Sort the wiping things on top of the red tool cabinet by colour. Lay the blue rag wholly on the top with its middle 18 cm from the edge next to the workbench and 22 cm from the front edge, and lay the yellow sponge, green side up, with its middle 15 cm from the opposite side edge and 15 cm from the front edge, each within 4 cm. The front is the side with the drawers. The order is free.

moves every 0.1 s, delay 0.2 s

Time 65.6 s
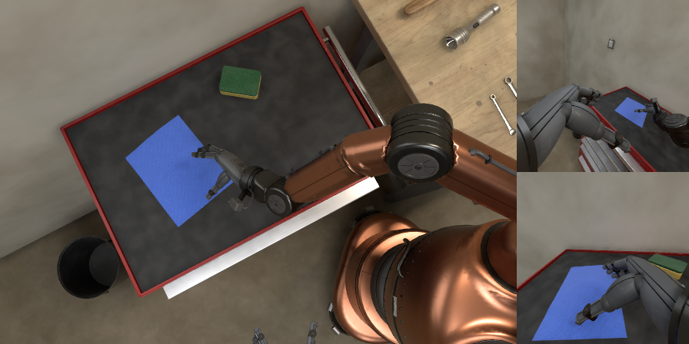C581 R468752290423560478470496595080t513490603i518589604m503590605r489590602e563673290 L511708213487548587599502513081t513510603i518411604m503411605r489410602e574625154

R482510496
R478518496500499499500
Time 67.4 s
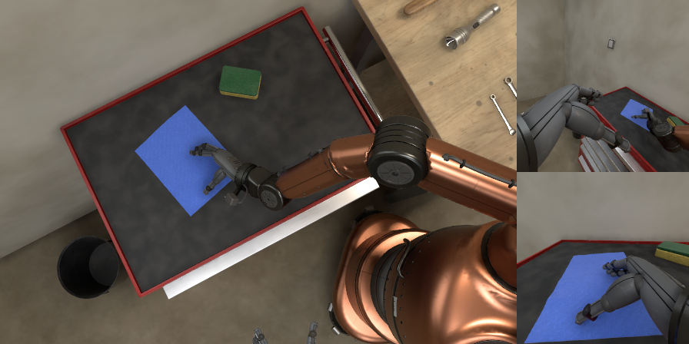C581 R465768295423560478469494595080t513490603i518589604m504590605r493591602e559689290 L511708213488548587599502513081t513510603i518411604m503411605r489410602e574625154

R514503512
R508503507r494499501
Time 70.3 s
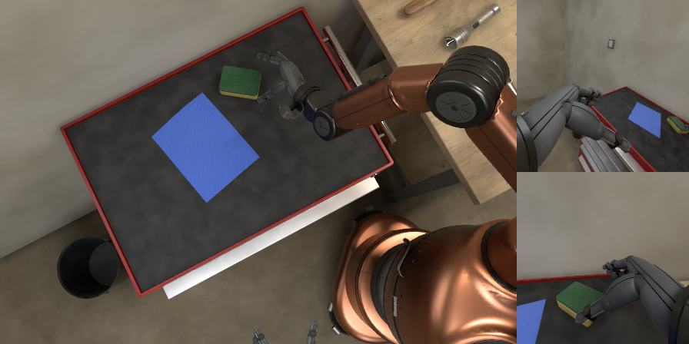C581 R501750346422561513503484599080t513490603i518589604m503590605r490591602e579666310 L511708213488548587599502513081t513510603i518411604m503411605r489410602e574625154

R472525505
R479528504
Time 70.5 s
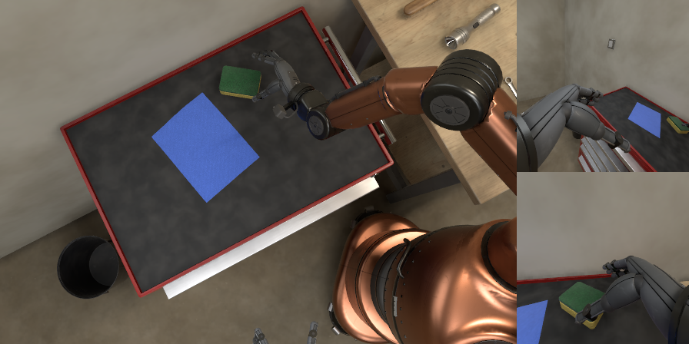C581 R497752347422561513503484599080t513490603i518589604m503590605r490591602e577669309 L511708213487548587599502513081t513510603i518411604m503411605r489410602e574625154

R489527502
R496522501
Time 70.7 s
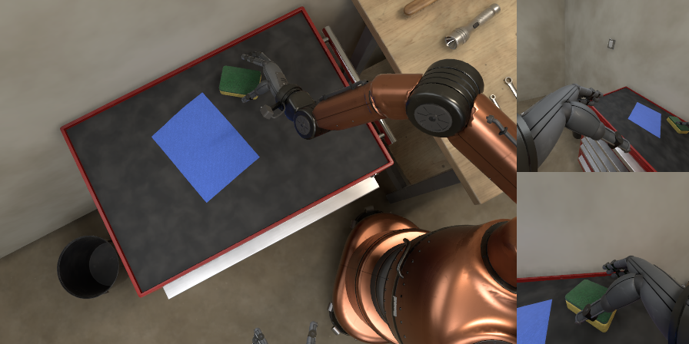C581 R490758348422561513503484599080t513490603i518589604m503590605r490591602e573677308 L511708213487548587599502513081t513510603i518411604m503411605r489410602e574625154

R499516501
R500508500
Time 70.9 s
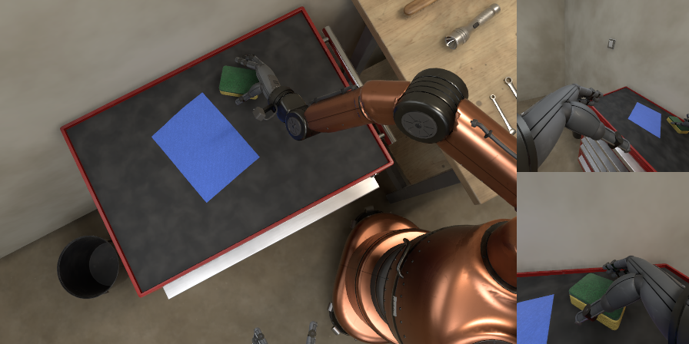C581 R487764349422561513503484599080t513490603i518589604m503590605r490591602e571683307 L511708213488548587599502513081t513510603i518411604m503411605r489410602e574625154

hold
R500500500
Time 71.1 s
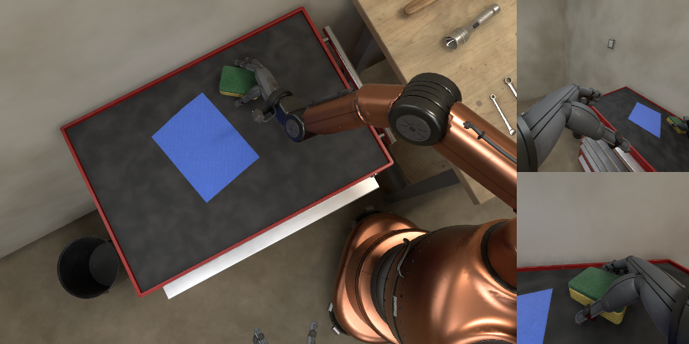C581 R487768349422561513503484599080t513490603i518589604m503590605r490591602e570687307 L511708213487548587599502513081t513510603i518411604m503411605r489410602e574625154

Rt500505501i500495501m500494500r500494500
Rt500511501i500488501m500488500r500487500
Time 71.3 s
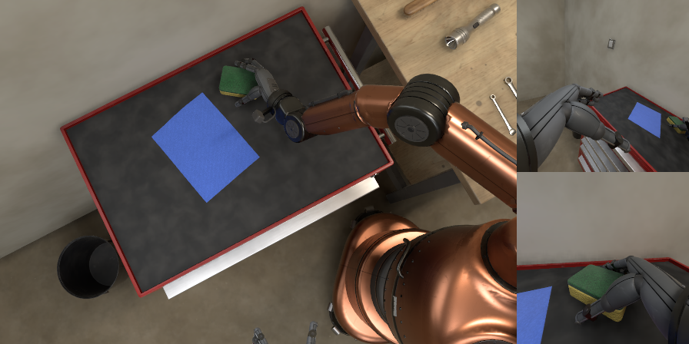C581 R487768349422561513503484599080t513490603i518589604m503590605r490591602e570688307 L511708213487548587599502513081t513510603i518411604m503411605r489410602e574625154

Rt500514501i500487501m500488500
Rt500513500i500489500m500488500r500490499
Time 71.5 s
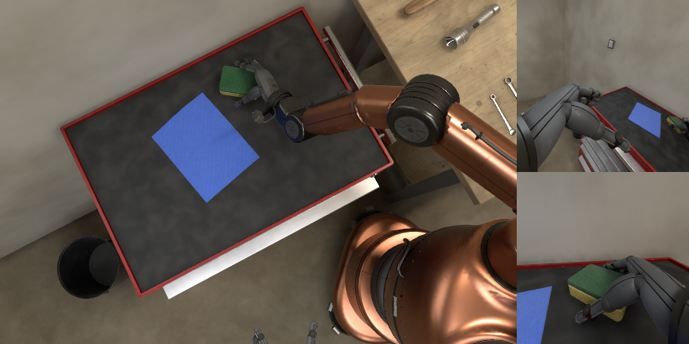C581 R487769349422561513503484599080t513490603i518589604m503590605r490591602e570688307 L511708213487548587599502513081t513510603i518411604m503411605r489410602e574625154

Rr500493500
Ri500497500m500498500r499492500
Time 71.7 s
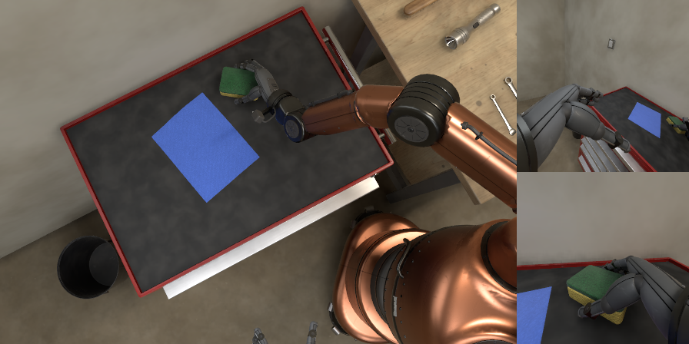C581 R487768349422561513503484599067t513499605i518578606m503580605r490581602e570688307 L511708213488548587599502513081t513510603i518411604m503411605r489410602e574625154

R500499499t500505500i500496500m500498500r499491500
R500494499t500505500i500496500
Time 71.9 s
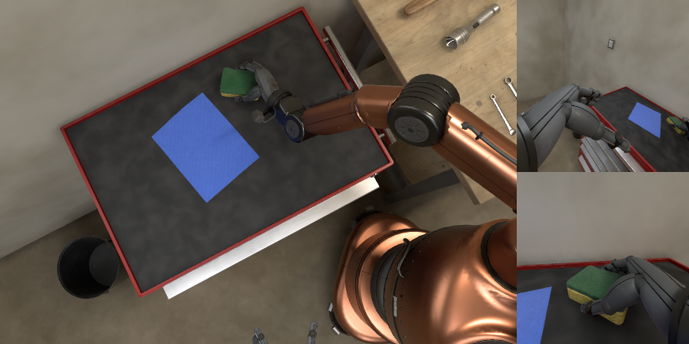C581 R487768349422561513503483599059t513504604i518575605m503575605r490577602e570688307 L511708213488548587599502513081t513510603i518411604m503411605r489410602e574625154

R500489499
R499483498t500505500i500496500m500498500r500497500
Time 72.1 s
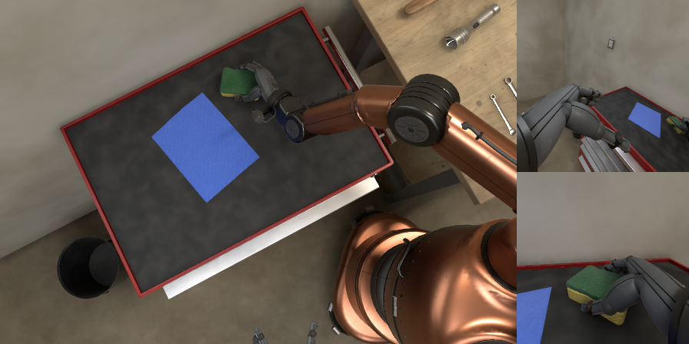C581 R487768349422561513503483599058t513504604i518575605m503575605r490574602e570687307 L511708213488548587599502513081t513510603i518411604m503411605r489410602e574625154

R498479496
R497481494t500505500i500496500m500498500
